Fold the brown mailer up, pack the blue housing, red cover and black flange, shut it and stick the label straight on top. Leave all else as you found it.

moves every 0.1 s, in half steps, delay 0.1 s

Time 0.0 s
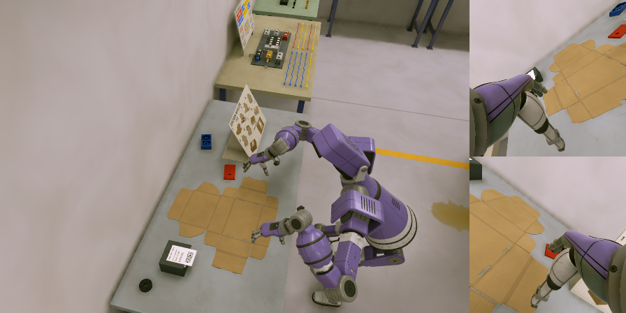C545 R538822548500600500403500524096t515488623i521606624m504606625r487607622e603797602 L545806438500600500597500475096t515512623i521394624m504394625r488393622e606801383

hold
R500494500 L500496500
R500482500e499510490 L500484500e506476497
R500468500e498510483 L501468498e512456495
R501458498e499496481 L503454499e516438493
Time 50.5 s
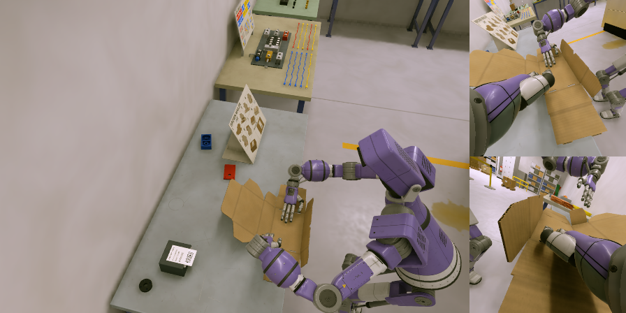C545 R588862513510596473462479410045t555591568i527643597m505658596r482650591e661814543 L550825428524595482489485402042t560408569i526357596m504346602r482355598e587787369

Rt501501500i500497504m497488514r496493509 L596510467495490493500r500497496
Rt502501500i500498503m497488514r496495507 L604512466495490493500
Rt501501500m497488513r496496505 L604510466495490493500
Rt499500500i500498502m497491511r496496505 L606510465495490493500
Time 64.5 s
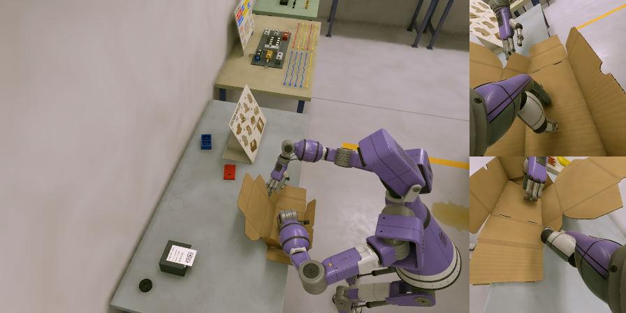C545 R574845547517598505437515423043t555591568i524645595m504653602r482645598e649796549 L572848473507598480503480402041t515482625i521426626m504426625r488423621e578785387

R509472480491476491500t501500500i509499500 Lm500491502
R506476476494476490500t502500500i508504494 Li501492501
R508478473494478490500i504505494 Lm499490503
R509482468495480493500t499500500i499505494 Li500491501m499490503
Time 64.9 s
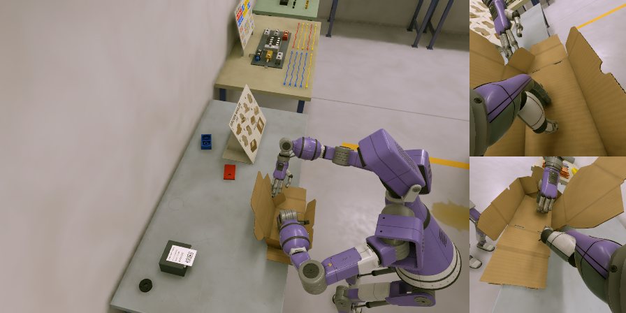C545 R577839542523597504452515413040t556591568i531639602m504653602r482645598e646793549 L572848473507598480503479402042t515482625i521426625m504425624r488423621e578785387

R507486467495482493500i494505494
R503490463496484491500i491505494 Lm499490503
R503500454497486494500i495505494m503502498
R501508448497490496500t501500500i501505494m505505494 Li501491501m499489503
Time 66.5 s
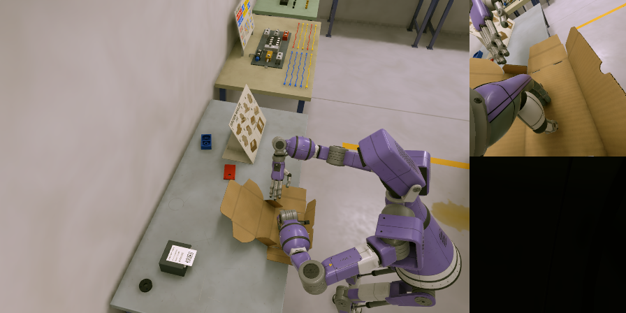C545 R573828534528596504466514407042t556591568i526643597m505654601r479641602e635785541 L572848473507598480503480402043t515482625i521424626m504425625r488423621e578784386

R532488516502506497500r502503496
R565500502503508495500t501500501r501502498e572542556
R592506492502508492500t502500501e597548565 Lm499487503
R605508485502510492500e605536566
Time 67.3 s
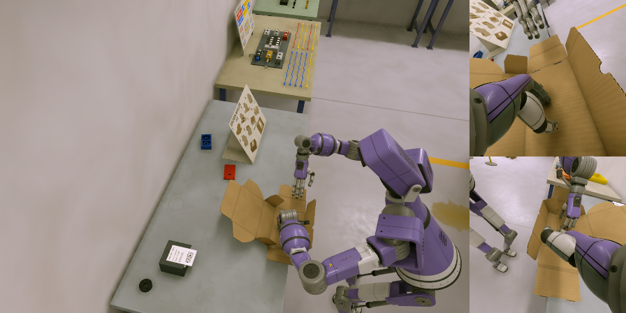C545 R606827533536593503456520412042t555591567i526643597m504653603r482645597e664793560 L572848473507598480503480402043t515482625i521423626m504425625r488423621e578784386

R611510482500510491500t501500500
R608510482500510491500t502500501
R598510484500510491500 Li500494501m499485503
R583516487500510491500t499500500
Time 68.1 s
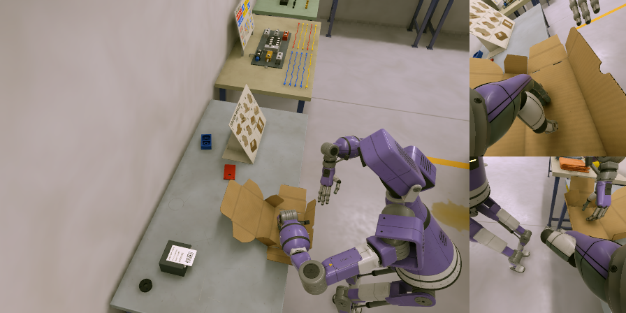C545 R638835528545590501448526418042t555591568i526643597m504653603r482645597e698791566 L573848473507598480504480402043t515482625i521423625m504425625r488423621e578784386

R480532507t502500501
hold
Rt499500500 Lm500484503
Li500497501
hold
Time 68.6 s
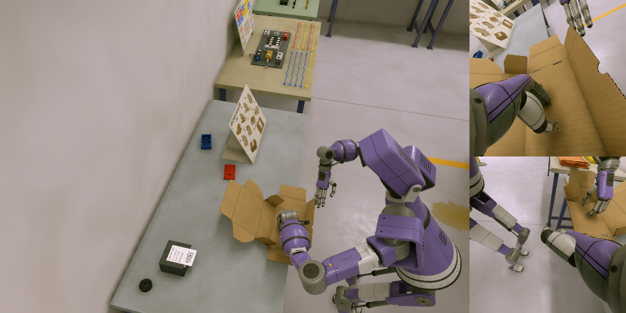C545 R635841529545590501449526418042t556591568i526643597m504653603r482645597e695795565 L573848473507598480503480402043t515482625i521423625m504425625r488423621e578784386

hold
R496500503t501500500
Rt502500500
R495502502 Li500497500m500484502
Rt499500500e498494503 Li500498500
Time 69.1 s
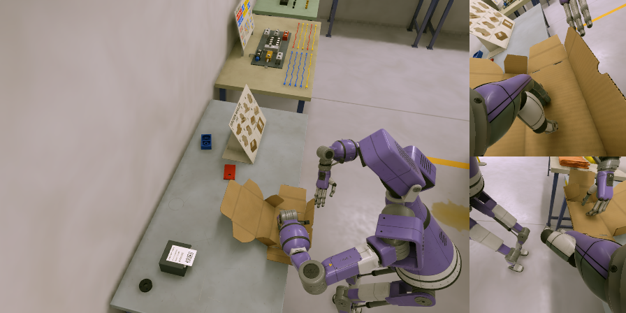C545 R635840529545590501449526418042t556591568i526643597m504653603r482645597e695795565 L572848473507598480504480402043t515482625i521423626m504425625r488423621e578784386

hold
R499500502 Lm500484503
hold
R484494505t501500500 Li500499501
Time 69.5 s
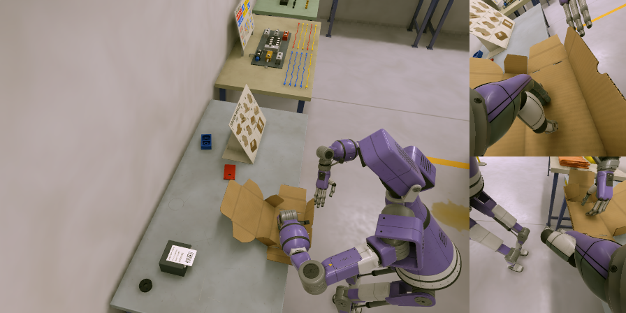C545 R635840529545590501449526418042t555591568i526643597m504653603r482645597e695794565 L572848473507598480504480402043t515482625i521423625m504424625r488423621e578785386

R461484508t502500500
R449478510
R449478509t499500500
R449482509r499500499 Lm499484503
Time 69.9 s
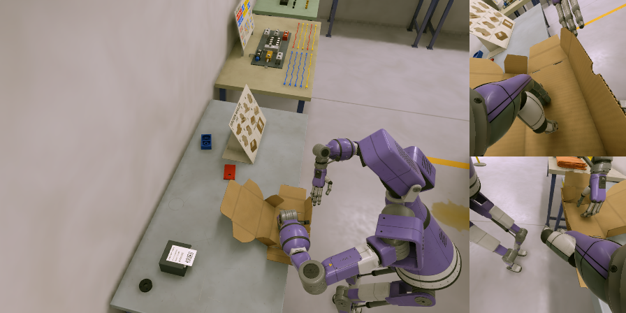C545 R629837530545589500449526418042t557591568i526643597m504653603r483645598e689795565 L572848473507598480504480402043t515482625i521424626m504424625r488423621e578785386

R449486509r499501497
R451492502r498502496 Li500499500
R452496492t501500500r498504495
R454502479t502500500r498502498
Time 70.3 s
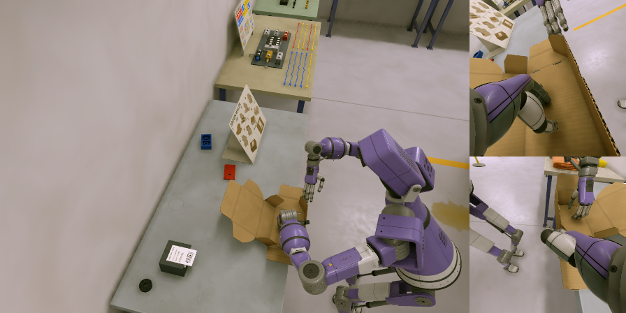C545 R618834532545589500449526418042t555592568i526643597m504653603r483644597e678796563 L572848473507598480504480402043t515482625i521424626m504424625r488423621e578785386

R457508471m500501499r499498503
R463516463t499499500m499503496r500498503 Li500500501
R469520457m499506493r501500501
R481524453i502504496m500502497
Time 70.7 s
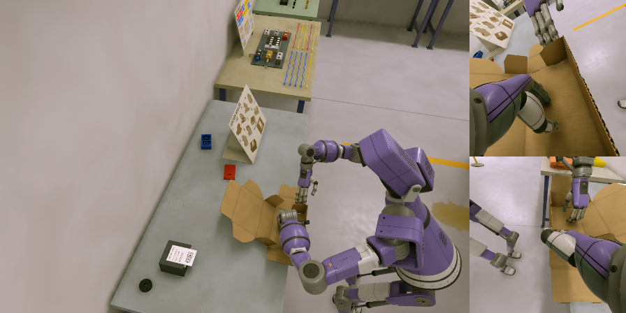C545 R610835526545589500448526418041t556591568i526641600m504653602r481644598e669798559 L572848473507598480504480402043t515482625i521424625m504424625r488423621e578785387

R496524454i503503497m500499501 Li500499500
R509524455t501501500i504503497
R519524458t502501500
R515520469t501501500i502500500m500499501
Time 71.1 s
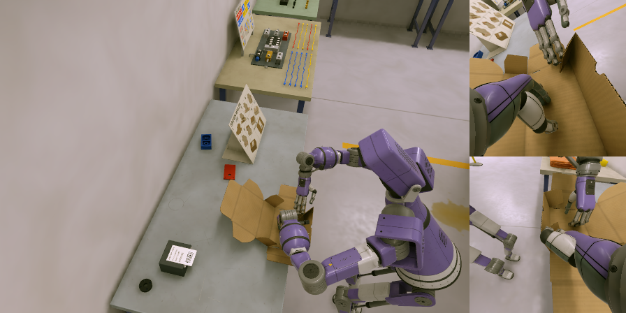C545 R608840516545589501448526418044t555591568i528645595m504654601r482645597e667802556 L572848473507598480504480402043t515482625i521424626m504424625r488423621e578785386

R507508488t499500500i500499500 Lm500485504
R499482511i498502498
R496454532i496501498
R504436541i496497502 Li499500500
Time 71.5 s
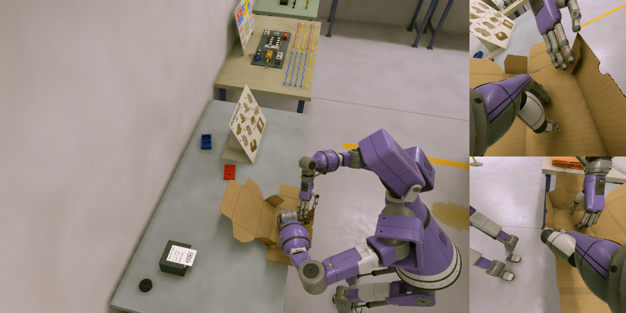C545 R610841513545590501448526418043t555591568i528646594m504653602r482645597e668803555 L572848473507598480504480402043t515482625i521424626m504424625r488423621e578785386

R519432540t501500500i497495505
R531438531499500502500t502500500i500497504
R537454520500502504500t501500500i502500501
R543482501498504512500t499500500i503501500e563484523
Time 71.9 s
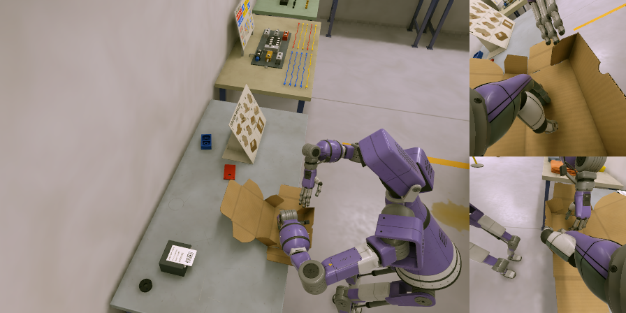C545 R614827521543590500448525418041t556591568i524642597m504653602r482645597e672797561 L572848473507598480504480402043t515482625i521424626m504424625r488423621e578785387

R548510479495506522500
R553528466493510528500i501500500 Lm499485504
R556536458491510532500 Li501500500
R548544458493508528500t501500500
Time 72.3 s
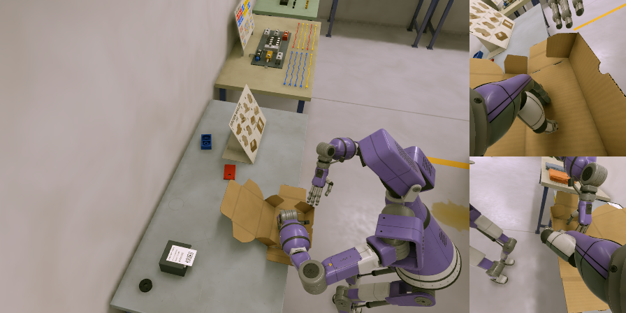C545 R624827517529596496441515421042t555591568i527643597m504653602r482645597e689795565 L572848473507598480504480402043t515482625i520424626m504424625r488423621e578784387

R538554461495508522500t502500500 Li501499500
R519556470497504514500t501500500 Li500499499
R504554480t499500500
R480536491499500502500
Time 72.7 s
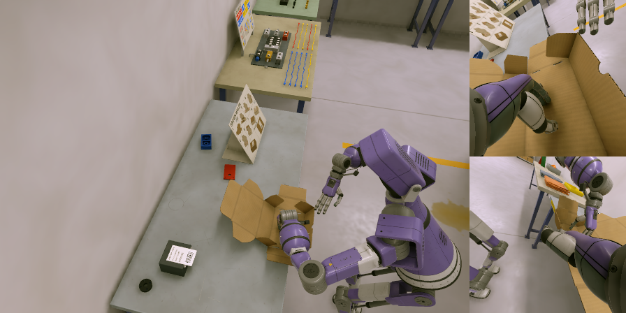C545 R632838509511599492436501424042t557591568i527643597m504653602r482645597e707794564 L572848473507598480504480402043t515482625i521424625m504424625r488423621e578784387

R459518500r498496504 Li500500501
R449506506r492491511
R449502510t501500500r489488514
R485506526t502500500r489488514 Li500501500
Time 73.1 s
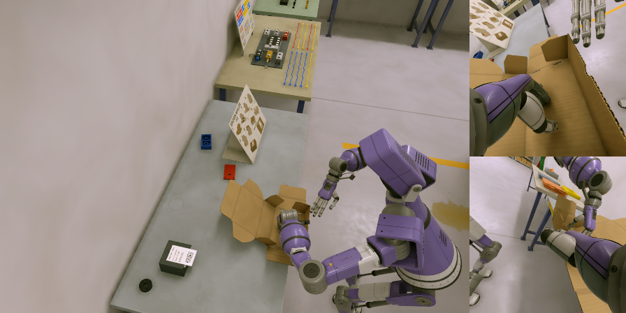C545 R625841508507599489436496424042t555591568i527643597m504653602r484652588e703799562 L572848473506598480504480402043t515482625i521424626m504424625r488423621e578784387

R531512547t501500500r489487514
R546512569t499499500
R543510583505502491500r495488514
R529508596r501489514
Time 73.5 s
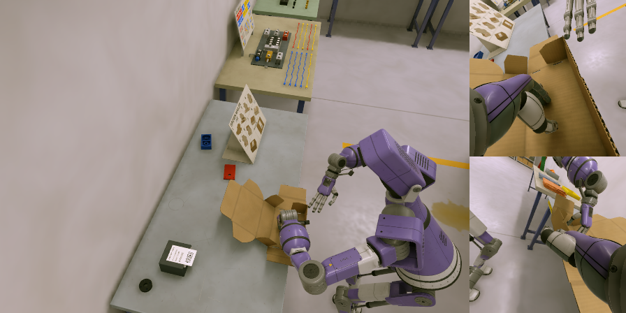C545 R628841516506599490437496423042t556591568i527643597m504653602r476651589e708794564 L572848473507598480504480402043t515482625i521424626m504424625r488423621e578784387

R516498607505500496500r507497504
R510494609503498499500t501501500r508503497
R508496610503498499500t502501500r505504495
R508502610503498502500t501501500r502504495 Lm500485503
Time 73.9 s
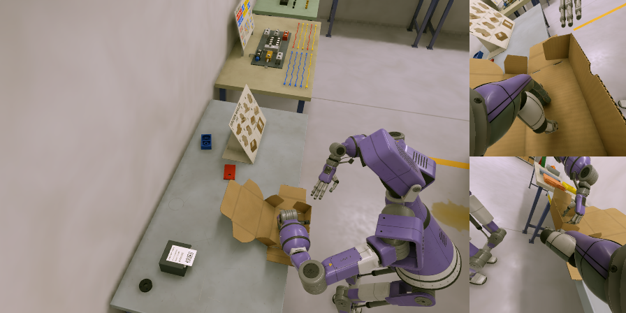C545 R633841538508599492437499423042t555591568i527643597m504653602r480640602e714784566 L572848473507598480504480402043t515482625i521424626m504424625r488423621e578784387

R507512602504498505500t499500500
R506532588503500506500
R502556563501500507500
R496576539501502510500e490534492
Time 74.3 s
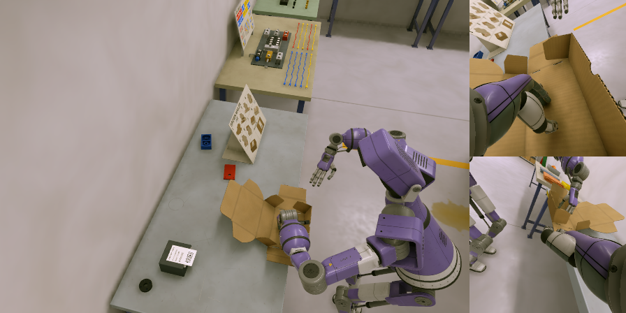C545 R635844560504600494438498422042t555591568i527643597m504653602r482644597e714783566 L572848473507598480504480402043t515482625i521424626m504424625r488423621e578784387

R494588519500502512500t501500500e491540488
R486576501500502512500t502500500
R472552484501502507500t501500500
R461530471t499500500
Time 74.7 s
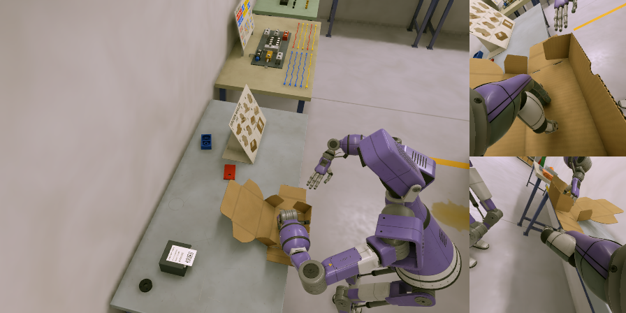C545 R633860565496600493437492423042t556591568i527643597m504653602r482644597e712792564 L572848473507598480504480402043t515482625i521425625m504424625r488423621e578785387

R451512464502500501500 Li500499500
R462504470 Lm499485504
hold
R497500498t501500500m501500501 Li499499500
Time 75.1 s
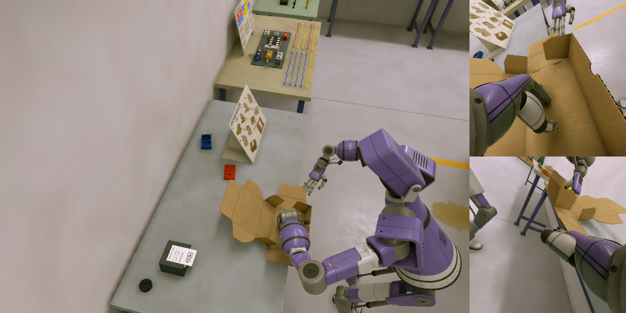C545 R625864558495600493437492423042t555591568i527643597m504653602r482644597e707798562 L572848473507598480504480402043t515482625i521424625m504424625r488423621e578785387

Rt502500501m501499503
Rt501500500m501500500
Rt499500500
Rm499504495
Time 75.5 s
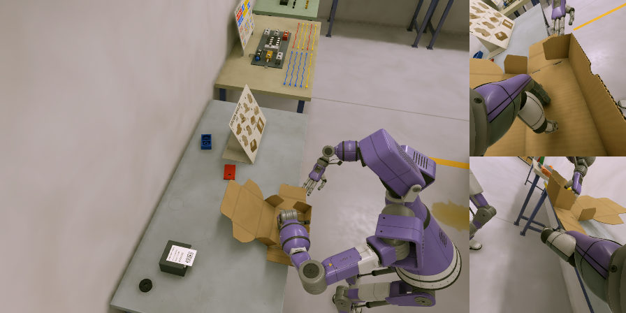C545 R625864558495600494437492423041t557591569i527643597m505652604r482644597e707798562 L572848473507598480504480402043t515482625i520424625m504424625r488423621e578785387

R497500501
R485482498500496500500m500505494 Li501500500
R468458496500492500500t501500500m500505493
R455452498500492500500t502500500m500505493
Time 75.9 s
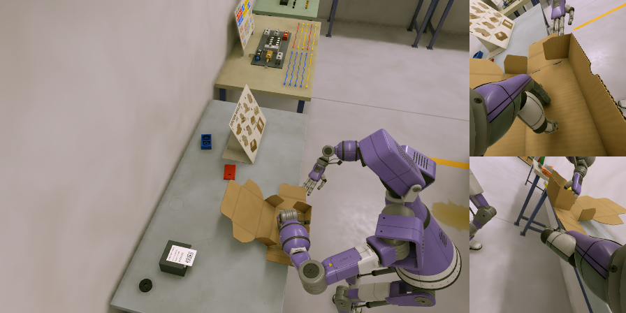C545 R624863558495600493438491422043t555591568i527643597m504655601r482644597e706798562 L572848473507598480504480402043t515482625i520424625m504424625r488423621e578785387

R450456500498492499500t501500500m500504493 Lm500485504
R448452494498492499500t499500500m500504493
R447442484500494500500m500502496
R458440477i500501499m499500500
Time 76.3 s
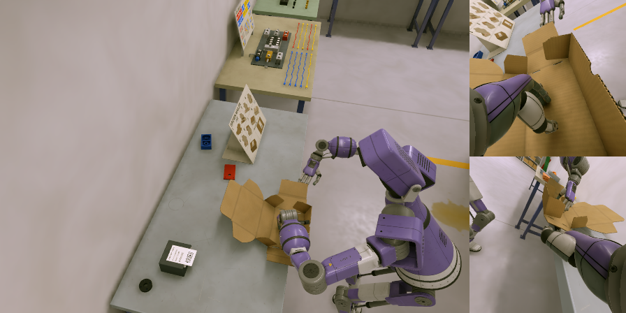C545 R614852557495600493443491418044t556591568i527643597m505658596r482644597e696799563 L572848473507598480504480402043t515482625i521424625m504424625r488423621e578785387

R473446471m499502497
R481448460t501500500m499504493
R483448449t502500500m500505493e492486507
R485454444t501500500e490488506
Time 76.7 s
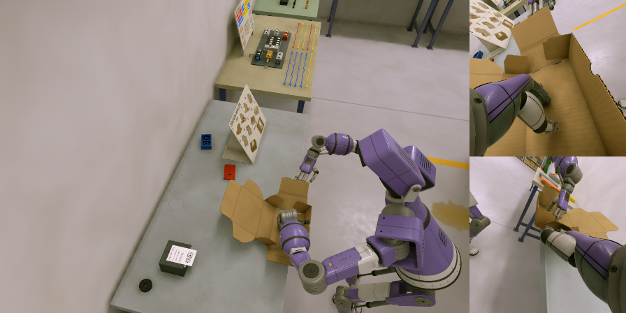C545 R607840550495600493444492418044t555592568i527644596m504657598r482644597e692797564 L572848473507598480504480402043t515482625i521424625m504424625r488423621e578785387

R488462439t499499499m501504493e490496501
R487472429m501504493e488502498
R486480422m502504494 Lm499485504
R487486417m503504493
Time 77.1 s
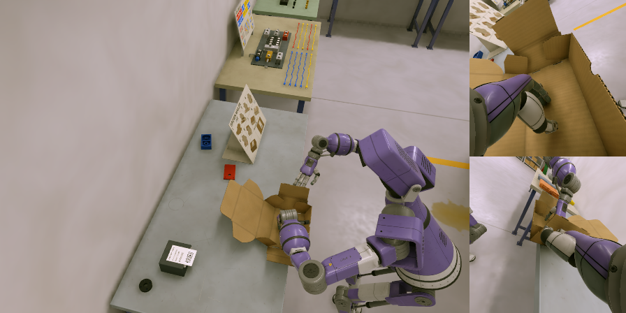C545 R604831537495600493444492418046t555591568i527644596m504659595r482644597e690795564 L572848473507598480504480402043t515482625i521424625m504424625r488423621e578784387

R490490428t500501500m503502496
R497492477t501501501m502496506
R503496536m501489515
R508498576t499500500m500489514
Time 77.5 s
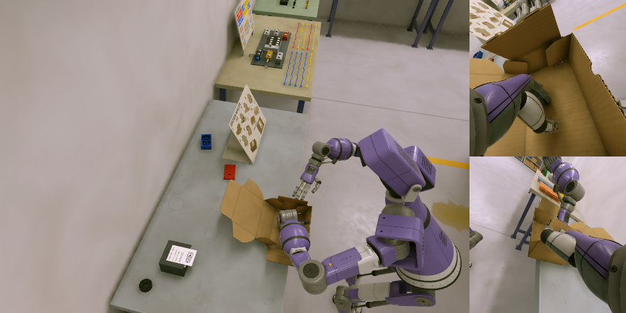C545 R603828524495600493444491418046t556591568i527644596m506661591r482644597e686797563 L572848473507598480504480402043t515482625i521424625m504424625r488423621e578784387

R510496588m498487514
R510496593m496489510
R510494593m498498502
R510494581t501500500m500506494
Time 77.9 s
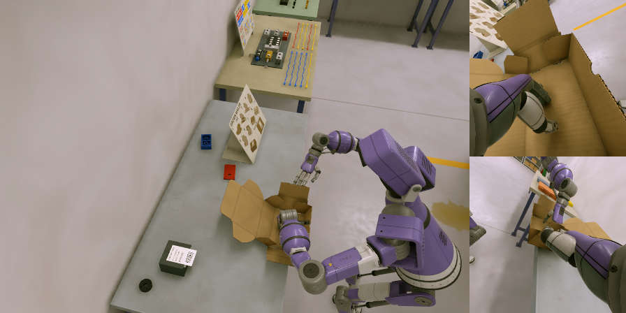C545 R605827542495600492444491418038t555591568i527644597m504645610r482644597e690794565 L572848473507598480504480402043t515482625i521424625m504424625r488423621e578784387

R508494568t502500500m501509491
R502498542m501506494
R498500515t499500500
hold
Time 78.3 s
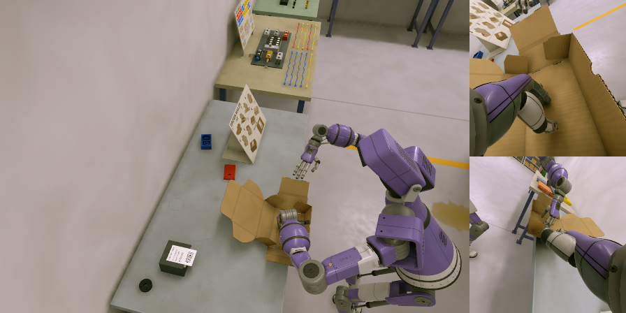C545 R607826556495600492444491418042t556591568i527644597m504652603r482644597e690791566 L572848473507598480504480402043t515482625i521424625m504424625r488423621e578784387

hold
R482490479503496499500t504497503i498491509m500488511r502488512
R465478455506494501500t511485516i494451528m500446523r506455524
R458472447506492501500t508470532i495445526m500444520r505453521
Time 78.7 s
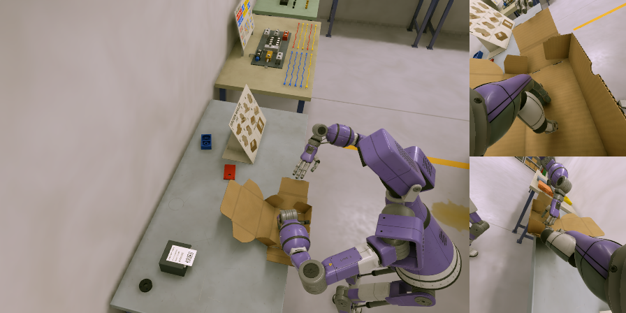C545 R606825554495600493445492417040t556591569i526642599m504650605r482642600e689792566 L572848473506598480504480402043t515482625i521424625m504424625r488423621e578784387

R458472447506492501500t488457543i497457514e456496496
R457472446506494501500t457453539i499479502r500486501
R458472444505494503500t452465524i500486501m500491500r500488500
R458472444505492503500i500487500m500488500r500487500
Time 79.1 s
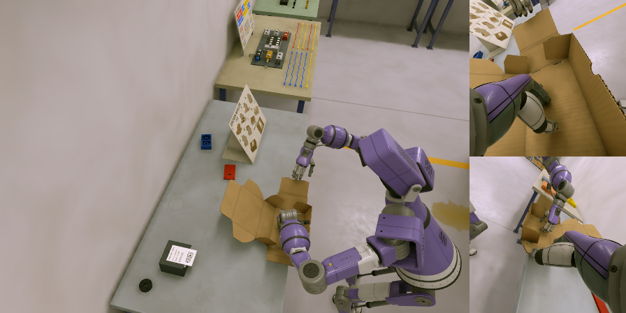C545 R597819543494600498449496414029t548546615i521585625m504595625r487594621e679791565 L572848473507598480504480402043t515482625i521424625m504424625r488423621e578784387

R455474445506492501500i500488500m500488500r500487500
R449482448504492497500t497498500i500493500m500488500r500488500
R444490453502490497500i500496500m500488500r500488500
R440502460500490496500i500496500m500488500r500489500
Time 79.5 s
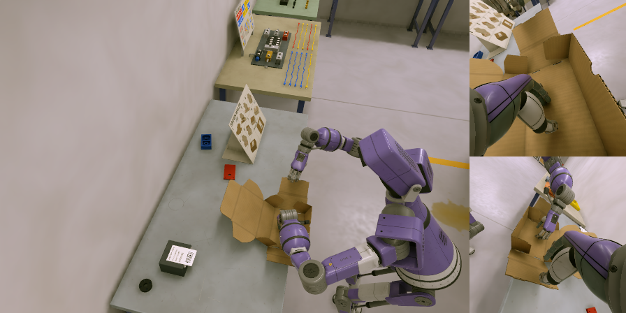C545 R587813531494600502455499411033t515527625i521570625m504580625r487578621e666791561 L572848473506598480504480402043t515482625i521424625m504424625r488423621e578784387

R435510464498488495500t500503499i500498499m500500499r500495500
R434518470498488492500t501515496i500491498m500499499r500497500
R432524474497488489500t500499500i500499500m500495500
R431526475497488489500t501506498i500497499m500495499
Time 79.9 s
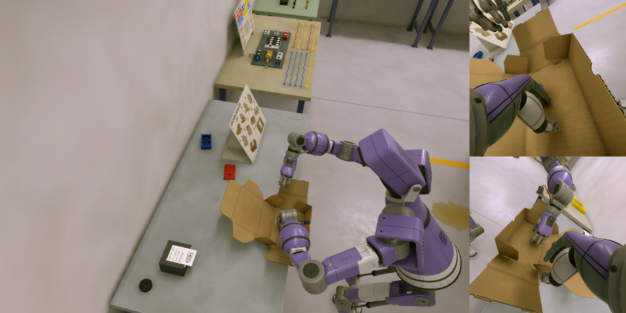C545 R574815523499600501463500407022t515532623i521565624m504573625r487568621e649789553 L572848473507598480504480402043t515482625i521424625m504424625r488423621e578784387

R435526477498488492500t499492502i500504501m500500501
R441532479498488492500t500495501m500501500
R450536479498490492500t499493502m500498501
R470542481498494495500
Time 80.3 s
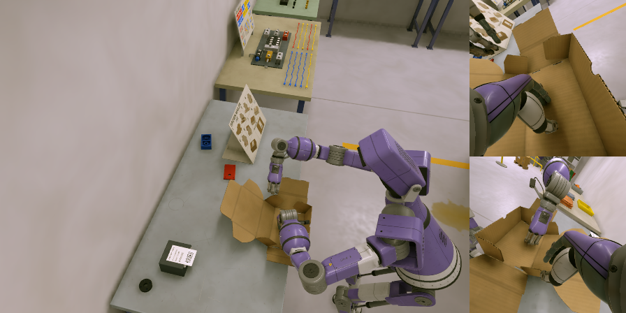C545 R561821518507600498472500404023t515530624i521566625m504570625r487567621e632783539 L572848473507598480504480402043t515482625i521424625m504424625r488423621e578784387

R491544488499496497500
R507546495
R514544496
R516546495
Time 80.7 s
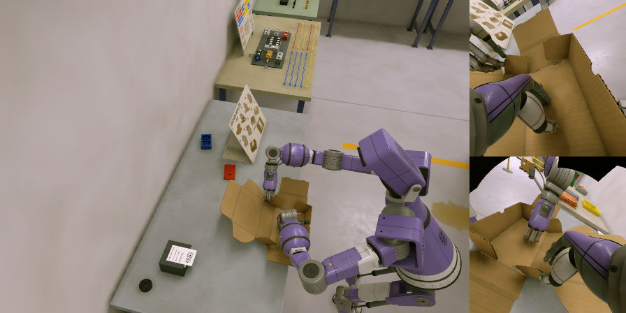C545 R558830514511599497476500403025t515527625i521567625m504567626r487567621e627783531 L572848473507598480503480402043t515482625i521424625m504424625r488423621e578784387

R516542495
R510524499
hold
hold
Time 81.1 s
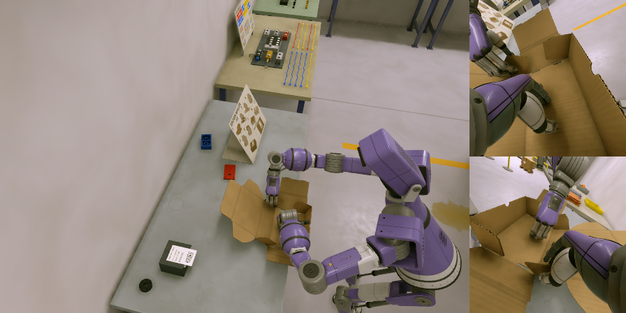C545 R562837513510599498476500403025t515527625i521567625m504567626r487567621e631789533 L572848473507598480504480402043t515482625i521424625m504424625r488423621e578784387

Lm500486505
Rt500505500i500498501m500497500r500498500
Rt500507500i500496501m500495500r500496500
Ri500495500m500494500r500496500 Lm500485504
Rt500506500i500493500m500494500r500496500
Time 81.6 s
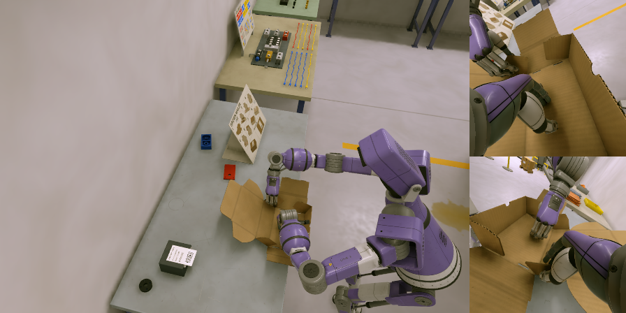C545 R562837513510599497475500403017t515532625i521564626m504563626r487564621e631789534 L572847473506598480504480402043t515482625i521424625m504425626r488423621e578784387

Rt500506500i500493500m500494500r500496500
Rt500506500i500493500m500494500r500496500 Lm499485503
Rt500506499i500492499m500494499r500495500
Rt500506499i500494499m500494499r500495500 Lm499484503
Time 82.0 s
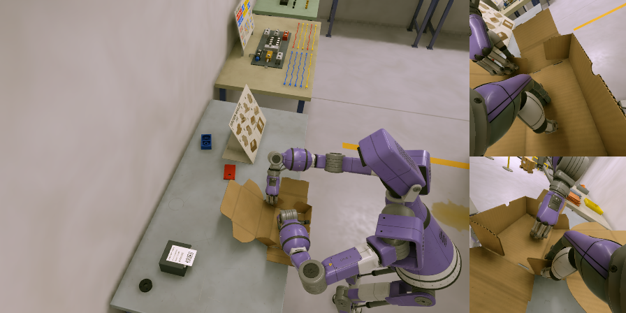C545 R562837513510599497475500403003t515538625i521556626m504556626r487559621e631789534 L572848473506598480504480402043t515482625i521424625m504425626r488423621e578784387

Rt501509497i499495498m500498499r500492500
Rt503523490i499488495m500495497r500492500
Rt505536480i498481490m500491494r501492498
Rt505537479i498479489m501489494
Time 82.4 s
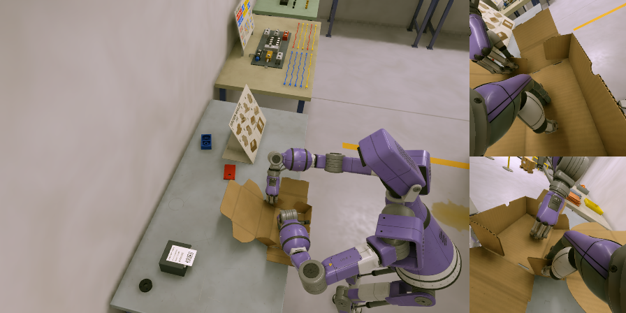C545 R562837513510599497476500403000t515541624i521553626m504554625r487554623e631789533 L572848473507598480504480402043t515482625i521424625m504424625r488423621e578784387

R499502502i497478488m501489494r502492496
Ri497478489
R501502503501500503500
R509504500505500516500e536524538
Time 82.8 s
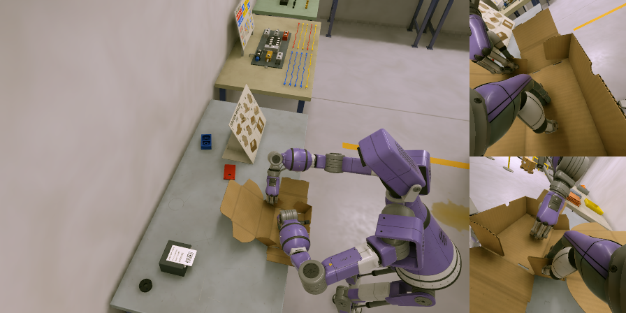C545 R562837513510599497476500403000t515541624i521553625m504553625r488553622e631789533 L572848473507598480504480402043t515482625i521424625m504424625r488423621e578784387

R517506498509502530500 Lm499485503
R524508497508502534500
R524512497509500537500
R524514497509500537500
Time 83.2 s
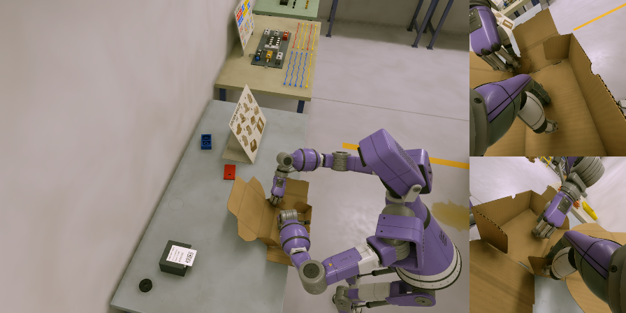C545 R565837512488599503476500403000t515542624i521553625m504554625r488553622e642796543 L572848473506598480504480402043t515482625i521424625m504424625r488423621e578784387

R524516497509502537500
R524518497509502537500
R524518497509500537500 Lm500485503
R523518497509500537500
